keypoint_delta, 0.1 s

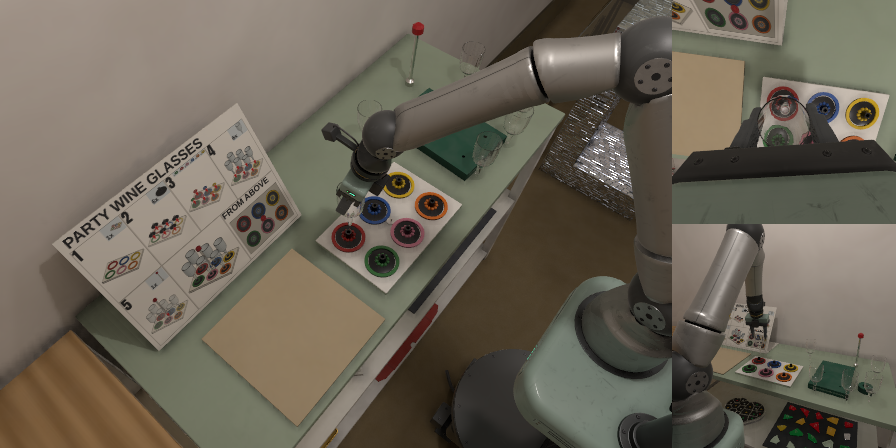R 22 814 567, -24 96 13, 46 0 89, 54. Camera 976, -1 85 53, 100 1 0

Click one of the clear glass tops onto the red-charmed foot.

R496501496508499512492501484
